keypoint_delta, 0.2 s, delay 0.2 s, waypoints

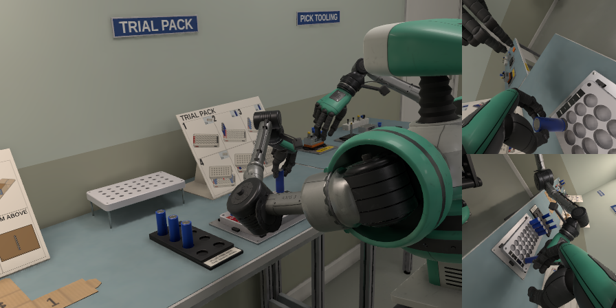R 272 327 1314, -24 94 24, -72 0 -69, 31, tips 15 24 124, 24 70 125, 6 70 126, -10 41 66, -21 39 59. L 124 432 1282, -23 94 24, -72 1 -70, 19, tips 15 -30 124, 24 -63 126, 6 -63 125, -10 -43 56, -22 -42 51. Base. Camera 529, -2 27 96, 100 6 0

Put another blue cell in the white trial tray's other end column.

R500499500498501497505501503t500501500m500500500r500500500l500500500 L502510500510500510490500490t502481494i498511497m500509497r500500500l501501501 B500500500
